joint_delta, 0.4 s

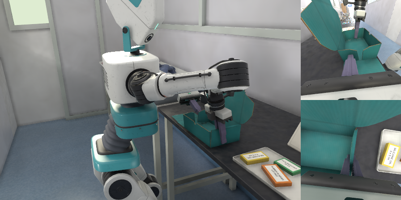R joints 111 49 -124 128 -102 64 74, 398 -193 26, 20 2 -98, 11 -99 0, 8. L joints 67 61 -94 108 -34 32 -87, 422 65 46, 10 -91 -41, -99 -11 0, 0. Torso joints 299. Base. Camera -151 -1085 575, 24 92 -32, 96 -27 -5

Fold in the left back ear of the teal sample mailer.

R500499501500500501507492 L524406484463468456561501 B500500500
